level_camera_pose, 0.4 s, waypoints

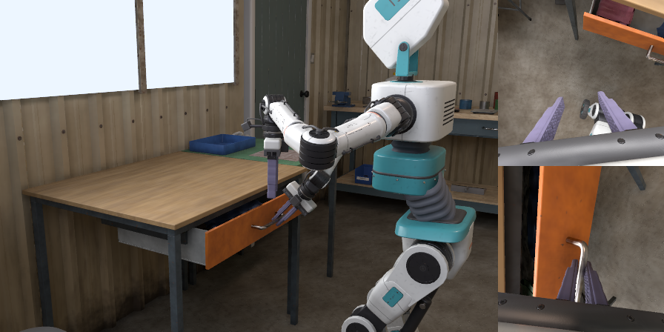R 111 625 1826, -57 74 35, 63 67 -39, 14. L 72 395 1435, -1 100 0, 12 0 99, 70. Base. Camera 1303, 0 22 98, 100 0 0
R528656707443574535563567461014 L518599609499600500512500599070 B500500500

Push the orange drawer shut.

R522656710439570537559572464000
